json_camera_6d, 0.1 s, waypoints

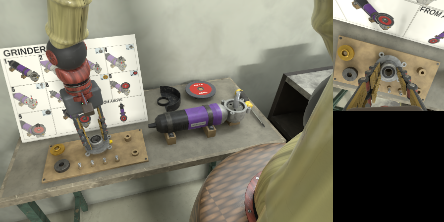R -215 79 675, 2 77 64, 85 -34 39, 40. Camera 1345, -2 -77 -64
{"arm": {"position": [-0.215, 0.079, 0.675], "rotation": [-0.518, -0.539, 0.664, 0.855, -0.345, 0.388], "gripper": 0.040}}

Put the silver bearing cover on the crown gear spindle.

{"arm": {"position": [-0.215, 0.065, 0.663], "rotation": [-0.518, -0.543, 0.661, 0.855, -0.342, 0.389], "gripper": 0.031}}
